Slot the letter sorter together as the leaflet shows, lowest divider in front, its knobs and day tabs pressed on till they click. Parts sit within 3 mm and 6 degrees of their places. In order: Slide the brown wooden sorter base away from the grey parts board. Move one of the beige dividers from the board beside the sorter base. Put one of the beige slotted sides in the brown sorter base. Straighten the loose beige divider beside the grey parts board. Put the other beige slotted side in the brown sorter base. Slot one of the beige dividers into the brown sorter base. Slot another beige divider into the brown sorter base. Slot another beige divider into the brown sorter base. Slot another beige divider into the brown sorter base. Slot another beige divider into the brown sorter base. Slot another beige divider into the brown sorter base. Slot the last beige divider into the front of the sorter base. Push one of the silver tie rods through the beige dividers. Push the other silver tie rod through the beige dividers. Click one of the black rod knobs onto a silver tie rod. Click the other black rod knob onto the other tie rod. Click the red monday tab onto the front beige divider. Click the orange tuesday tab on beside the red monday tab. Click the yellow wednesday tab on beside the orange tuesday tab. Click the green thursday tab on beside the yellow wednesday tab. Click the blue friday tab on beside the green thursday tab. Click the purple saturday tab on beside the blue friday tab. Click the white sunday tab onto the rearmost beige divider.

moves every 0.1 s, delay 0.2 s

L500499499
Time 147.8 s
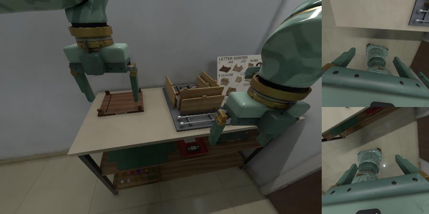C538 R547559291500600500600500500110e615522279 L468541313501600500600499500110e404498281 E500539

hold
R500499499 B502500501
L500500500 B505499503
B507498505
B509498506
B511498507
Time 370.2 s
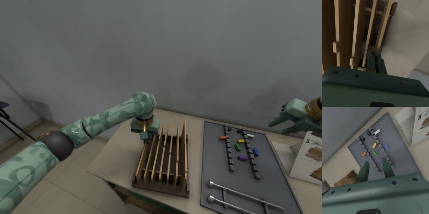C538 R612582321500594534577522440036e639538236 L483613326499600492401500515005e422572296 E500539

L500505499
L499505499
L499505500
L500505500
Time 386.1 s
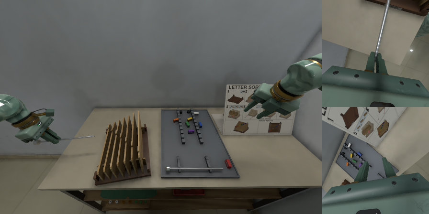C538 R596577337500594534577522440040e633534257 L379611327523597504515501401007e367552253 E500539

L496523525
L494525528
L494525528500499501500
L496523525
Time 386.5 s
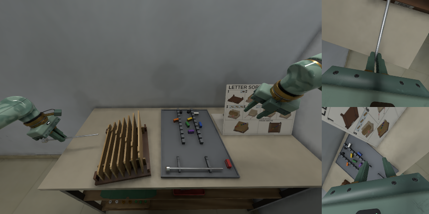C538 R596577337500594534577522440040e633534257 L377619335523597504515500401007e371557260 E500539

L499520521
L503514514
L507508506
hold
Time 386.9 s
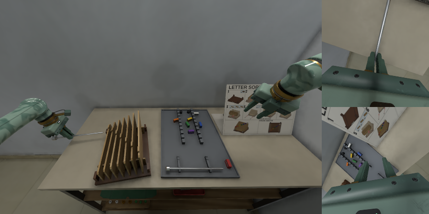C538 R596577337500594534577522440040e633534257 L376629345523597503516499401007e381563273 E500539

L502500500
hold
hold
hold
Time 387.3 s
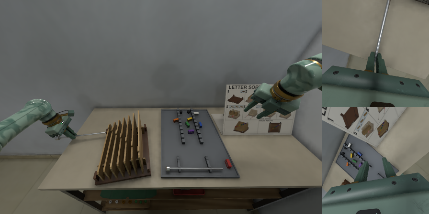C538 R596577337500594534577522440040e633534257 L378630346522597504516500401007e382564275 E500539

L502499499
L504499500
L505500500
L506500501
L506499501
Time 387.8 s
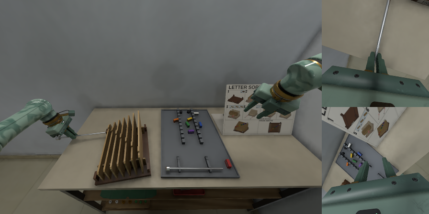C538 R596577337500594534577522440040e633534257 L378630346522597504516500401007e382564275 E500539

L505499501
L505499500
L506500500
L506500500
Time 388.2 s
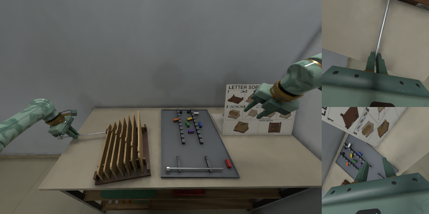C538 R596577337500594534577522440040e633534257 L381630347522597504516500401007e383564275 E500539

L506499501
L506499501
L506499501
L505500500
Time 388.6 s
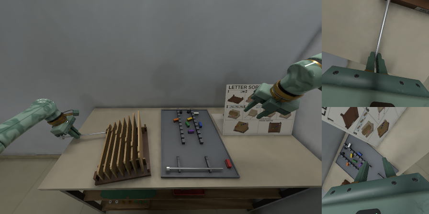C538 R596577337500594534577522440040e633534257 L383630347522597504516500401007e383565275 E500539

L505500500
L506499500
L506499501
L505499501
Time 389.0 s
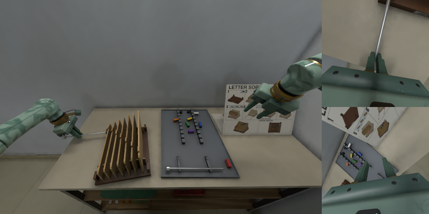C538 R596577337500594534577522440040e633534257 L385630347522597504516500401007e383565275 E500539

L505499500
hold
hold
hold
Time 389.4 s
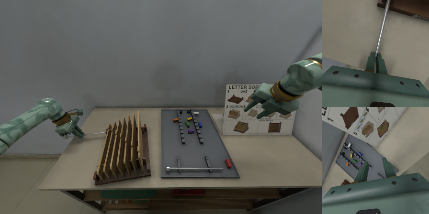C538 R596577337500594534577522440040e633534257 L388630348522597504516500401007e383565275 E500539

L505500501
L512500502
L518499502
L520499502
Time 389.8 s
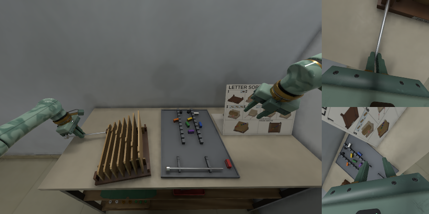C538 R596577337500594534577522440040e633534257 L389630348522597504516500401007e383565275 E500539

L521499503
L522500503500500499500
L523500503
L522499503
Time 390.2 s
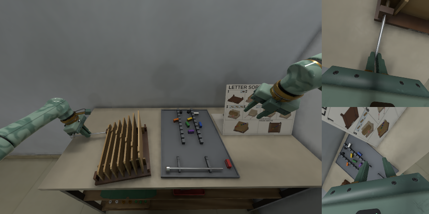C538 R596577337500594534577522440040e633534257 L398630349522597504516500401007e384566276 E500539

L522499503
L522499503
L522500503
L521499503e505498506
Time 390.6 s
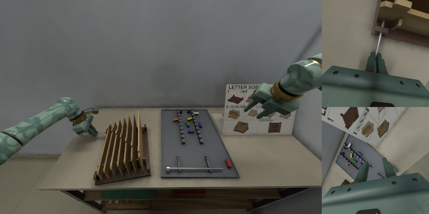C538 R596577337500594534577522440040e633534257 L408630351523597504516500401007e387567278 E500539

L519499503
L514499502
L508499501
hold
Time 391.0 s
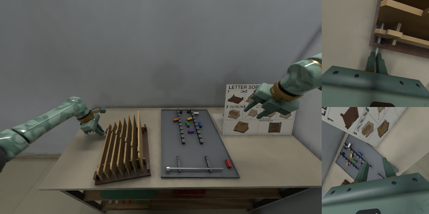C538 R596577337500594534577522440040e633534257 L415630352523597504516500401007e388567280 E500539

hold
L500500499
hold
hold
L500499500500500500525
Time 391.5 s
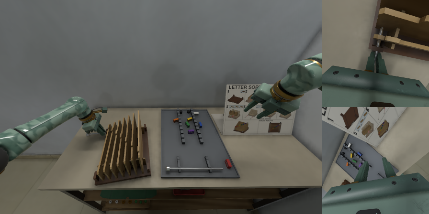C538 R596577337500594534577522440040e633534257 L416630353523597504516500401007e389567280 E500539

hold
hold
hold
L496500499
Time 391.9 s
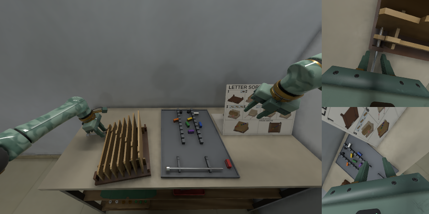C538 R596577337500594534577522440040e633534257 L416630353523597504516500401032e389567280 E500539

L490499498
L478498496
L464498494
L454498492
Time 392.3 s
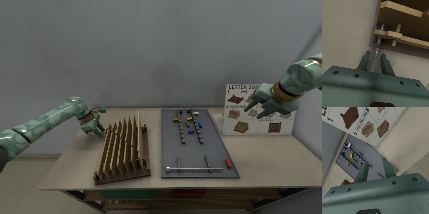C538 R596577337500594534577522440040e633534257 L414630352523597504516500401032e389567280 E500539

L452497491
L459497493
L471498495
L485499497
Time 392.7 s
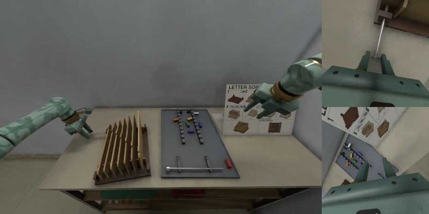C538 R596577337500594534577522440040e633534257 L396629349523597504516500401032e384566276 E500539

L493499498
L498500499
hold
L500500500500500500468
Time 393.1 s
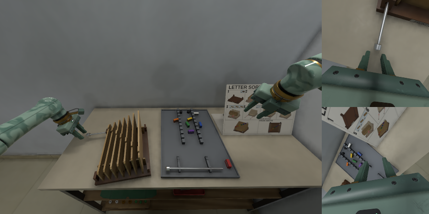C538 R596577337500594534577522440040e633534257 L390629348523597504516500401032e383565275 E500539

hold
hold
hold
L503499500
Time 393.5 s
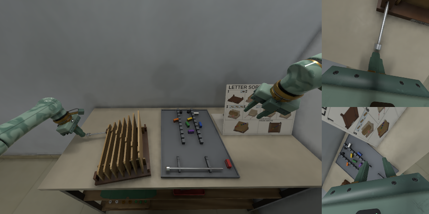C538 R596577337500594534577522440040e633534257 L390629348523597504516500401000e383565275 E500539

L506499501
L511500501
L516500502
L519500502
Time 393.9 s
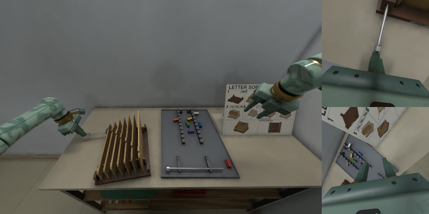C538 R596577337500594534577522440040e633534257 L391629349523597504516500401000e383565275 E500539

L520499503
L521499503
L521499503
L521500503
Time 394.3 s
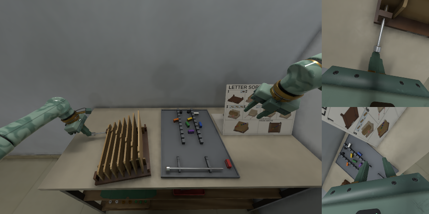C538 R596577337500594534577522440040e633534257 L399629350523597504516500401000e384566276 E500539

L521500503
L520500503
L516499502
L512499501
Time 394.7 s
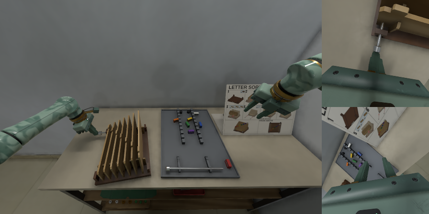C538 R596577337500594534577522440040e633534257 L408629351523597503516500401000e386567278 E500539

hold
hold
hold
L501500500
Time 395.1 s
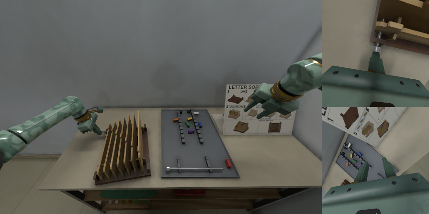C538 R596577337500594534577522440040e633534257 L412629352523597504516500401000e388567279 E500539

L503500500
L505499500
L505499500
L505499501
L506500501
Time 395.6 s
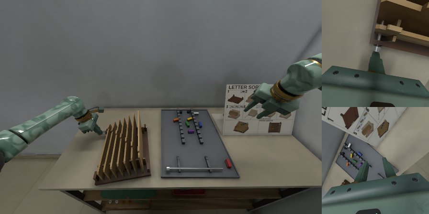C538 R596577337500594534577522440040e633534257 L413629352523597504516500401000e388567279 E500539

L506499501
L500499500
hold
hold
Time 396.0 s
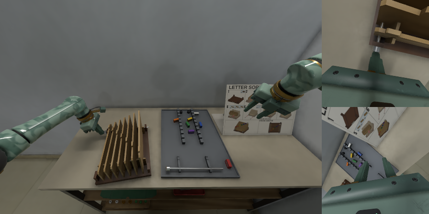C538 R596577337500594534577522440040e633534257 L415629352523597503516500401000e389567280 E500539

hold
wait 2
L495499498
L490499498
L488500498
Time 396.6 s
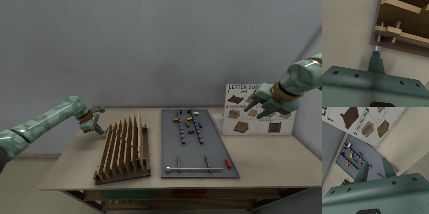C538 R596577337500594534577522440040e633534257 L414629352523597504516500401000e388567280 E500539

L489500498
L493500498
hold
hold
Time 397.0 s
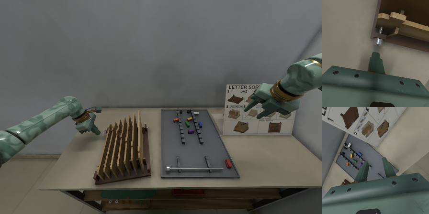C538 R596577337500594534577522440040e633534257 L409629352523597504516500401000e387567278 E500539

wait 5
R500497499 L501496499
R500489499e499496499 L500489500501500500500e503496498
R500480499e499490499 L500480500e506490497
R500473498501500500500e498486499 L500473499e508485497
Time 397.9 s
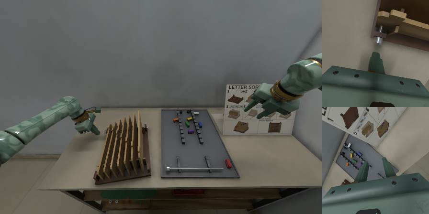C538 R596577337500594534577522440040e633534257 L409629351523597504516500401000e387567278 E500539

R500473499e497484500 L500473498e508483498
R499476500e497482500 L499476500e509482499
R500479501e497481500 L500479500e510483500
R500484500e497483500 L500485499e511485500
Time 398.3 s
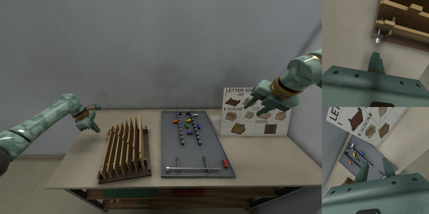C538 R596575340500594535577522440040e632537260 L409627355523597504516501401000e389569280 E500539

R500493500 Le509493500
R500499500500500500500
hold
hold
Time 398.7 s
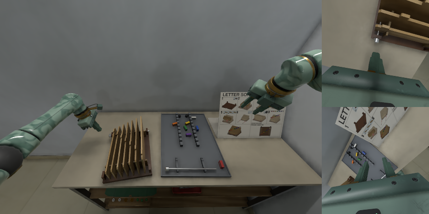C538 R596577344500594535577522440040e631539263 L409629358523597504516500401000e394572283 E500539

R500498499500500500500
hold
R500494499e499497500 L500494500e503496501
R500486500e499490499 L500486500e506490500
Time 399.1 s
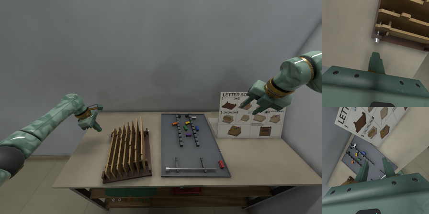C538 R596578343500594534577522440040e631539263 L409629358523597504516500401000e394573283 E500539

R500478499e498482499 L500478500e508483500
R500477498e498480499 L500477499e509481500
R500481499e498482499 L500481499e509483500
R500489501e498488500 L500490500e507490501
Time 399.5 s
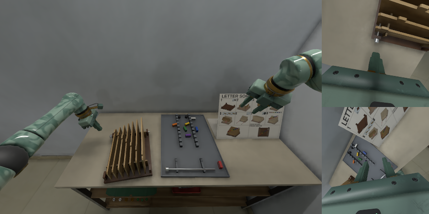C538 R596577345500594534577522440040e631539264 L409629359523597504516500401000e395573284 E500539

R500497501 Le504498501
hold
L500499500500499500500
hold
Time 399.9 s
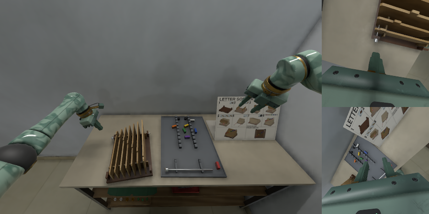C538 R596578347500594534577522440040e630540266 L409630361523597504516500401000e399575286 E500539

hold
R500505499 L501493499
R499514499 L505487497
R498528498 L519483492500501500500
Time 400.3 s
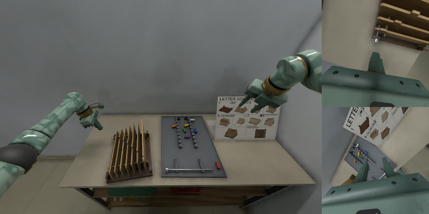C538 R596578347500594534577522440040e630540266 L409630361523597504517500401000e398575286 E500539

R498539497 L534482486500502500500
R498546496 L546482481500502500500
R498544497 L554484478499502500500
R498534497 L558486476499503499500
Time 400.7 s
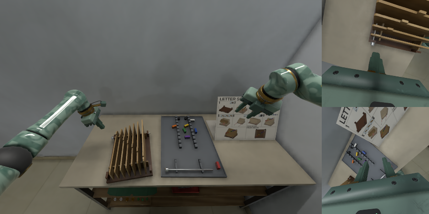C538 R595589346501594534577521440040e631544265 L417624358523597504516501401000e396575284 E500539

R499521498 L559488476499503499500
R500509499 L558490476500503499500
L560491476500503499500
L560493476e519506510
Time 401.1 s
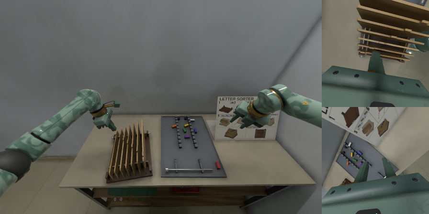C538 R594603345500594534577522440040e630549264 L439618349523597503512500401000e396577283 E500539

L559496476499502499528e523507511
L558499476499503499500e526508511
L559501476500503499500e530508512
L558505477500503499500e533509510
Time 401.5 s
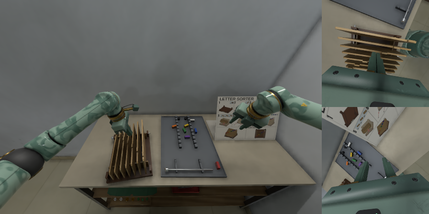C538 R595604345500594534577522440040e630549264 L463616339523597502509500400015e403579286 E500539

L558508476500503499500e536510509
L558511476500503499500e539511506
L557513476500502500500e541512504
L556515477500502500500e543512501
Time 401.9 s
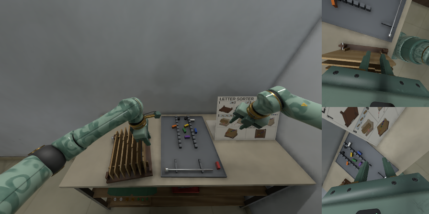C538 R595604345500594534577522440040e630549264 L488618330524597501505500400028e416583291 E500539

L555518478500502499500e544512497
L551525480500502499500e542514491
L545533481500502499500
R499500499 L532539486
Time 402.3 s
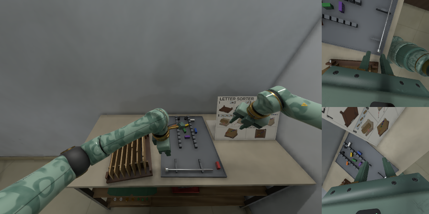C538 R595604345500594534577522440040e630549264 L511624321523597500502500400028e434587291 E500539

L519541492
L507533497501501500500
L502522499
L499510500
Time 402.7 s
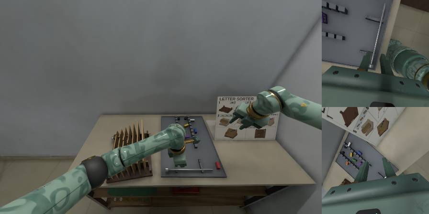C538 R594604345500594534577522440040e630549264 L526640315524597499500499400028e447594286 E500539

hold
hold
hold
hold
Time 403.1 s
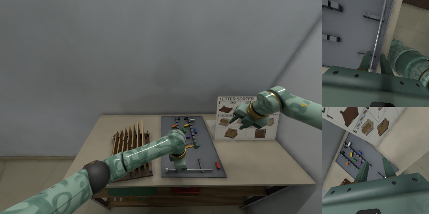C538 R594604345500594534577522440040e630549264 L526646314523597500499500400028e448596284 E500539

hold
L499500501
hold
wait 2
L499505500
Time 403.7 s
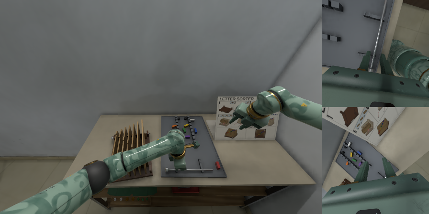C538 R594604345500594534577522440040e630549264 L526646315524597500499500400028e448595284 E500539

L499511500
L499519499
L500524499
L501524499500501501500
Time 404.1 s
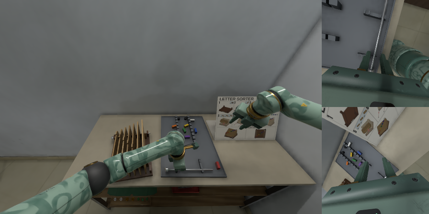C538 R594604345500594534577522440040e630549264 L526649315524597500499500400028e448596283 E500539

L502520500
L503515500500500500500
L502512499
L501506499
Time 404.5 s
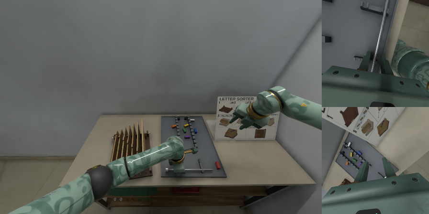C538 R594604345500594534577522440040e630549264 L526659315523597499498500400028e450598281 E500539

hold
hold
L500499500500500500472
hold
hold
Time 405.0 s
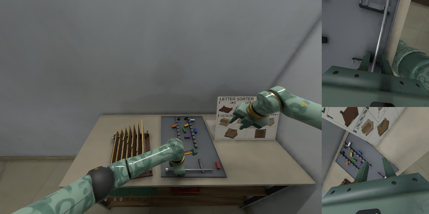C538 R594604345500594534577522440040e630549264 L527661315523597499499500400028e452598280 E500539

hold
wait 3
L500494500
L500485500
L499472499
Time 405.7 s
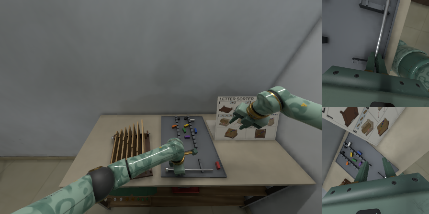C538 R594604345500594534577522440040e630549264 L527661315523597499499499400007e452598280 E500539

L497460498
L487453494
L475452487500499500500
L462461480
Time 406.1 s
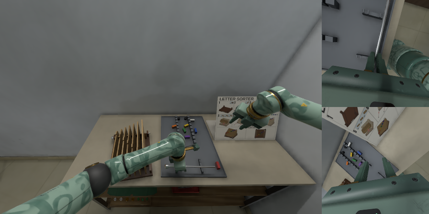C538 R594604345500594534577522440040e630549264 L526648314523597500499500400008e449597283 E500539

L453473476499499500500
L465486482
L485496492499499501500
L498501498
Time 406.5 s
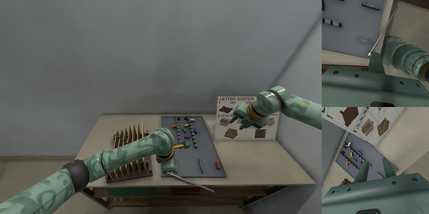C538 R594604345500594534577522440040e630549264 L511633307524597501501501400000e433595284 E500539

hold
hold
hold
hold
